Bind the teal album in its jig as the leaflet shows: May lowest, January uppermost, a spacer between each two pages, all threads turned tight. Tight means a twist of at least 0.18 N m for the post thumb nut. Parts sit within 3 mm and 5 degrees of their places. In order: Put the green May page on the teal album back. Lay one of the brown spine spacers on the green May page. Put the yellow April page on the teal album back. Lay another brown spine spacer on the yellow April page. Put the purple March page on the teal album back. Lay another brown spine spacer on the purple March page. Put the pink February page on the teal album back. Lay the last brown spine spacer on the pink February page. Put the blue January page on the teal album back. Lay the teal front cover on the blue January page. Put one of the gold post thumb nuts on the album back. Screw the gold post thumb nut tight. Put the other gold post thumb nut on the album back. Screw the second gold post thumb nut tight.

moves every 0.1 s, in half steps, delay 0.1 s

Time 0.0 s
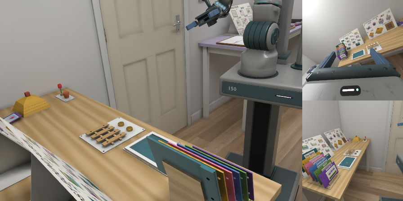C524 R549543532441511420431544557110e625468542

hold
B502500495
B505500482
B511500463
B516499445
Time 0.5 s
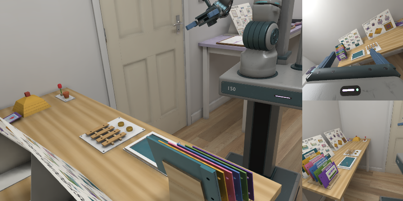C524 R548543534437511423434544560110e624468540

R500500500 B519499434
B520499429
B521499431
B519499437
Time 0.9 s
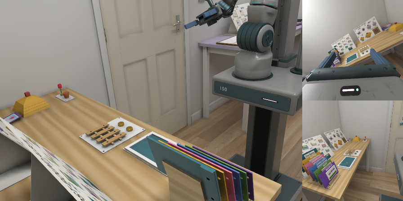C524 R546543540425511434445544571110e622468534

R498500499 B515499449
B510499466
B505500485
R499500497
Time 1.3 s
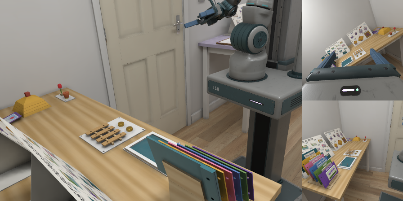C524 R544543545417511445455544578110e619468528

hold
R500500500
hold
hold
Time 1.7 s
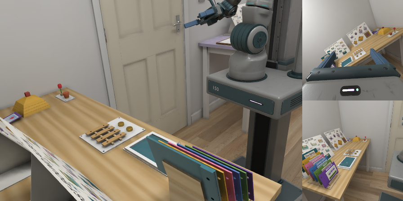C524 R544543545417511445454544577110e619468528

hold
R489502490500496500460
R475506475499488502460
R454512455499480504460
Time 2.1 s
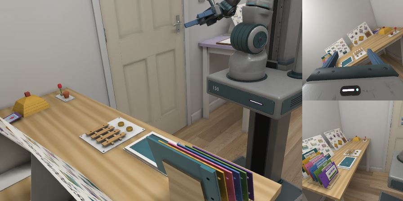C524 R542543543419511442451544576070e619469530

R440516440499472504460
R427520427499466504462
R422522423496464505500
R427522423496466505500e444542610
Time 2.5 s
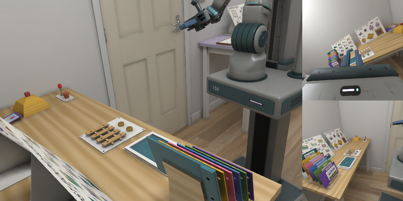C524 R530546531432508427436543564015e620473544

R434522421499466504500e422538594
R441528411501466504500e412544587
R448532404498466506500e405556588
R457534401498466506500
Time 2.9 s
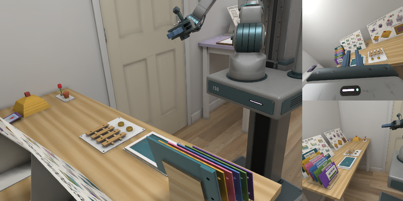C524 R516553511455504411419541542015e602486570

R465536396499464504500
R475538392501466504500
R481540392501466504500
R487542392498468506500
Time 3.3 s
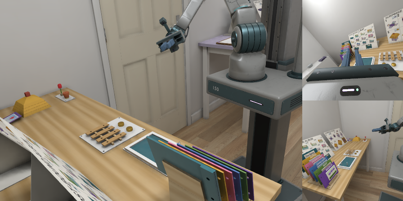C524 R510560490478502402410538521015e577499581

R492542392499468504500
R498542394499470504500
R502542393499470504500e375556471
R504544394499472504500
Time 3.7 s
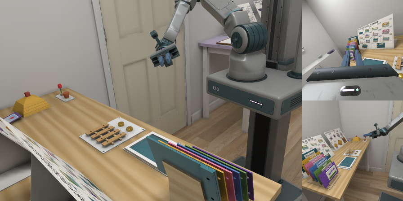C524 R509568471498500400407536502015e557510581

R504544394501472504500
R506542394500472506500
R508542395498472506500e392542413
R506542394499472504500
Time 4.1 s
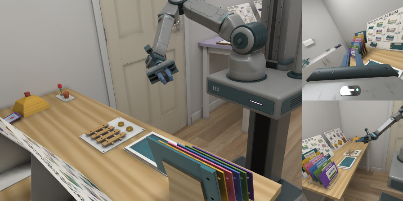C524 R510578446522498402408532479015e526524566

R506544394501472504500
R508544395499472504500
R507542397499472504500
R507542397499472504500
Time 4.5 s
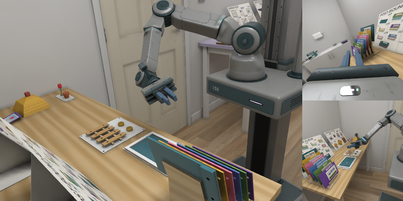C524 R511586427539498408412530462015e513531550

R507542397498472506500
R506542399498472506500e460542368
R504540400499472504500
R505536409499476504500
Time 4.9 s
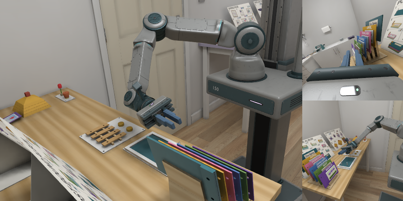C524 R512596404560499420423526442015e500543517

R504532423499480504500
R503522446499486502500
R503514467499490502500
R501508484
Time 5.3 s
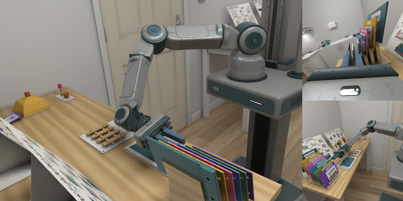C524 R513601392569500428430524433015e499551501

hold
R499500497
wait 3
R508502496502500501500
R513504492
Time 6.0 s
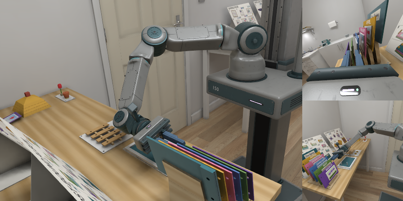C524 R513602391569500428430524433015e499551500

R519504487
R518502485
R516502484
R513500485
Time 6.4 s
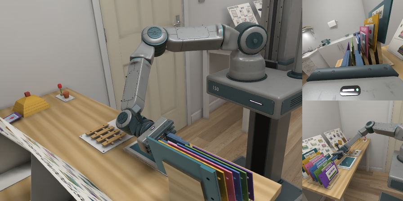C524 R517602388569501428430524433015e499552498

hold
hold
R500500500
hold
R500500500500500500485
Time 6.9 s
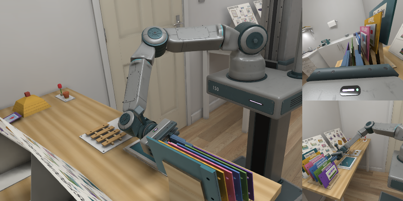C524 R518602387569501428430524433015e500552497

hold
hold
hold
R500498500
R496486501499500502500
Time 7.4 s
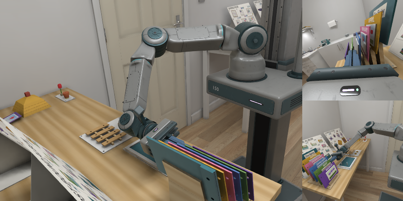C524 R518602387569501428430524433002e500552497

R491470501e503472499
R476446509
R462428519
R450416530
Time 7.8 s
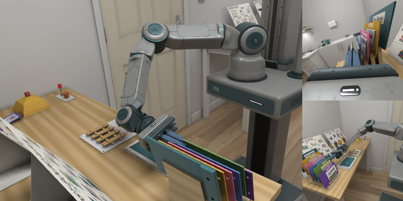C524 R516597387569501428430524433002e500547498

R447414537503500497500
R448426554511500487500
R451444572520500477500e509452537
R454474582529500470500e511460537
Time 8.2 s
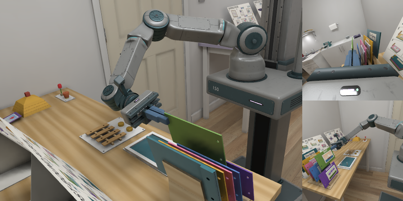C524 R504579397569501428431532435002e502533507

R458500581537500464500e506482540
R462530570542502461500e500508538
R463548559544504464500e496518526
R464558551544506464500e493528521
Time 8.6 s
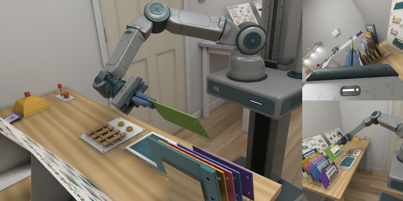C524 R496579411569503427441560446002e503531512

R465558547544506464500e494528517
R465560549544506464500e494532517
R467560548546504465500e494534513
R465560547545504467500e492542512
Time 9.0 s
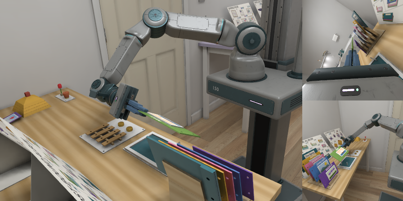C524 R488593423567510427461589476002e501539517

R466560546542504468500e494538504
R466554544537504470500
R472546539529504476500
R478534528520502484500
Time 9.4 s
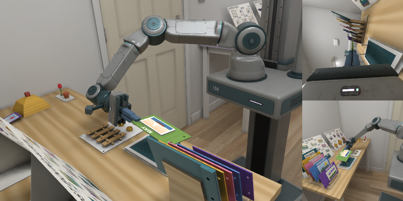C524 R481604433568516428482598504002e500546517

R485522520512502489500e497522501
R492512510e499520510
Re500514513
R500500500500500500500
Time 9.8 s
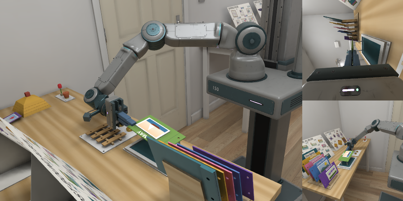C524 R478608436568517429488599512002e500550517

hold
hold
hold
hold
R501504503
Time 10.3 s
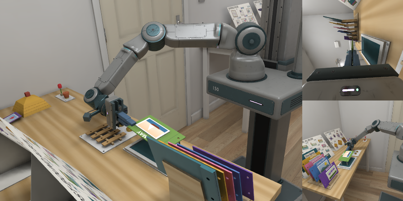C524 R478608436568517429488599512002e500550518

R501510503501498498500
R501514503
R502516501499500497500
R502514501
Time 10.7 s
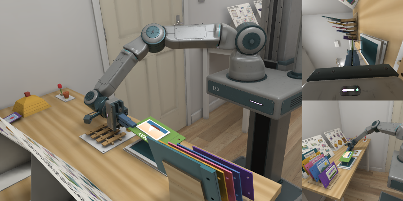C524 R478611437569516430489599512002e499552518

R502516501501500498500
R500516500
R500516500502500501500e498502487
R501516498506500506500
